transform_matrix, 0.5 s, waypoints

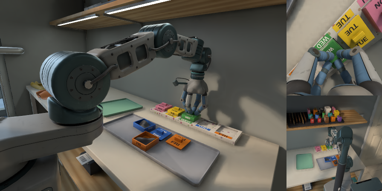R 754 -69 836, 0 0 -100, 100 0 0, 7, tips 0 -13 153, 21 0 156, 0 13 154, -22 0 156. Base. Camera 94 -367 1102, 69 66 -28, 70 -71 5
matrix: 0.000 1.000 0.003 0.754 1.000 0.000 0.000 -0.069 0.000 0.003 -1.000 0.836; gripper: 0.007; thumb: 0.000 -0.013 0.153; index: 0.021 0.000 0.156; middle: 0.000 0.013 0.154; ring: -0.022 0.000 0.156
base: 0.000 0.000 0.000

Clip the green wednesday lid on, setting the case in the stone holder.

matrix: -0.002 1.000 -0.001 0.755 1.000 0.002 0.001 -0.070 0.001 -0.001 -1.000 0.832; gripper: 0.000; thumb: 0.000 -0.009 0.151; index: -0.002 0.000 0.145; middle: 0.000 0.000 0.146; ring: 0.000 0.001 0.145
base: 0.000 0.000 -0.001
